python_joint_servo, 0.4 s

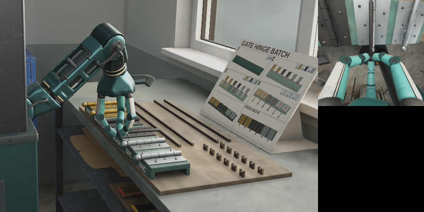R joints 89 11 121 30 -106 133, 124 -361 84, -10 -4 -99, -87 49 7, 9, tips 0 -13 151, 11 6 151, -11 6 151. Torso joints 725. Base. Camera -1002 5 476, 89 -37 -26, -38 -93 5
arm.servo_j([1.553, 0.191, 2.108, 0.518, -1.847, 2.327])
arm.gripper.move(0.009)
arm.move_thumb(0.000, -0.013, 0.151)
arm.move_index(0.011, 0.006, 0.151)
arm.move_middle(-0.011, 0.006, 0.151)
torso.move(0.725)
base.move(0.000, 0.000, 0.000)

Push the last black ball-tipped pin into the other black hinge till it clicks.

arm.servo_j([1.359, 0.014, 2.323, 0.488, -1.780, 2.521])
arm.gripper.move(0.028)
arm.move_thumb(0.000, 0.015, 0.132)
arm.move_index(-0.023, -0.014, 0.120)
arm.move_middle(0.023, -0.014, 0.121)
